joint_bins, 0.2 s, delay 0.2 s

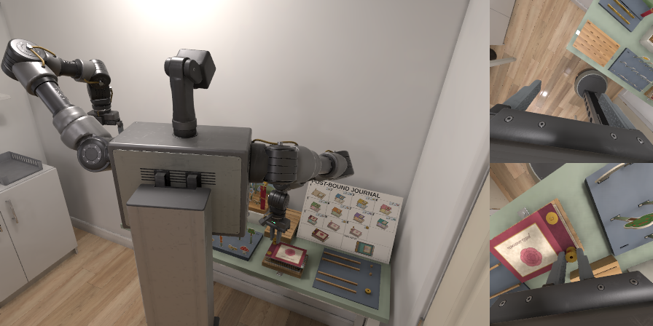R joints 67 43 -112 111 -59 -29 -172, 368 -289 880, 0 0 -100, 56 83 0, 21. L joints -24 133 24 117 -65 31 142, 425 436 1292, 0 0 -100, 0 -100 0, 110. Torso joints 917. Base. Camera -719 -216 1797, 89 6 -45, 8 -100 3

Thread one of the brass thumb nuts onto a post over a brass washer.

132 126 120 127 134 129 129 28 128 128 128 127 128 129 127 255 127 128 128 128
